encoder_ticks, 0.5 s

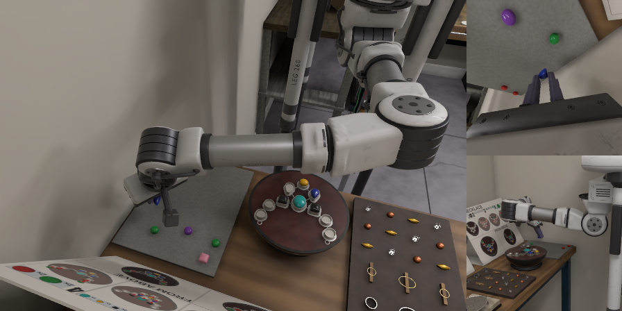R joints -15 96 97 91 64 67 -126, 665 -359 64, -24 -35 -91, 82 -57 1, 17. Torso joints 652. Camera 994 -75 590, -67 -22 -71, -32 95 1
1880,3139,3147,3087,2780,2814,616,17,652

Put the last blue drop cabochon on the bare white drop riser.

1688,3149,3089,3264,2741,2912,752,13,654
